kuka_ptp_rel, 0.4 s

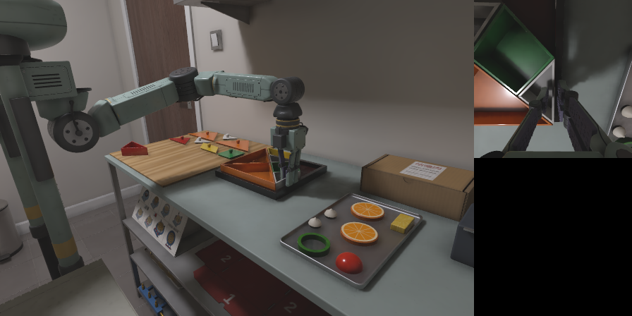R joints 7 105 97 82 74 85 -83, 618 -436 44, -1 -1 -100, -8 -100 1, 15. Torso joints 619. Base. Camera -12 -836 369, 68 65 -33, 67 -74 -6

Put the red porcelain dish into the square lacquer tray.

PTP_REL {A1 -0.01, A2 0.43, A3 -0.36, A4 -0.15, A5 -0.37, A6 0.46, A7 0.09}
GRIP(16.0)
